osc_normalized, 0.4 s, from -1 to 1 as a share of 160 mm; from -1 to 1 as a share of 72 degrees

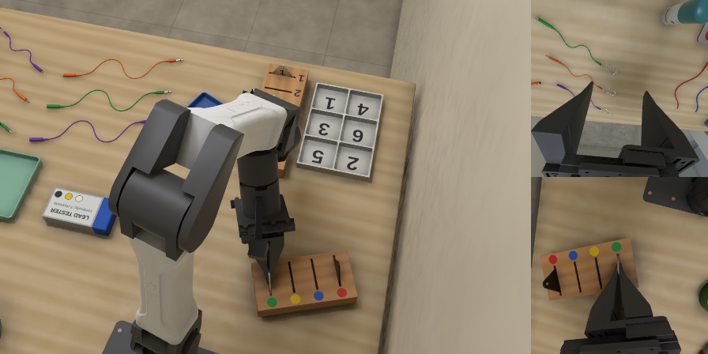R 216 -399 47, -45 -22 -86, -45 89 1, 1. L 397 296 113, -1 -2 -100, 0 100 -2, 75. Camera -87 -493 890, 47 16 -87, 32 -95 0

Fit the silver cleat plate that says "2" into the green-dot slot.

[0.000, 0.000, 0.000, 0.000, 0.000, 0.000, 0.41, 0.000, 0.000, 0.000, 0.000, 0.000, 0.000, -1.00]
